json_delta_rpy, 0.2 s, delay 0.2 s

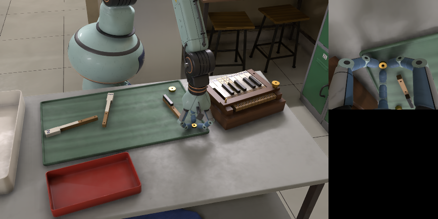R 272 -477 9, 0 0 -100, -91 42 0, 23, tips 0 -20 132, 17 9 132, -17 9 132. Base. Camera 192 -1398 818, -2 78 -63, 100 4 1

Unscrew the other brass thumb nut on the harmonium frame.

{"arm": {"position": {"x": 0.0, "y": 0.0, "z": 12.0}, "rotation": {"roll": 0.0, "pitch": 0.0, "yaw": 0.5}, "grip": 0.25, "thumb": {"thumb_x": 0.0, "thumb_y": -7.1, "thumb_z": 0.0}, "index": {"index_x": 4.7, "index_y": 2.6, "index_z": 0.0}, "middle": {"middle_x": -5.0, "middle_y": 2.7, "middle_z": 0.1}}}
